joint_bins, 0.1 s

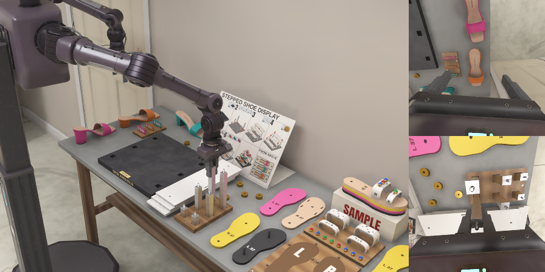R joints 79 59 -117 59 -54 12 -3, 481 -522 146, 0 0 -100, -99 -16 0, 20. L joints 105 48 -125 97 -65 7 137, 492 277 270, 0 0 -100, 0 100 0, 110. Torso joints 928. Base. Camera -384 -1735 1106, 50 73 -48, 83 -56 1

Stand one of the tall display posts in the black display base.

132 131 128 132 125 127 128 1 128 128 128 128 128 128 128 255 128 128 128 128
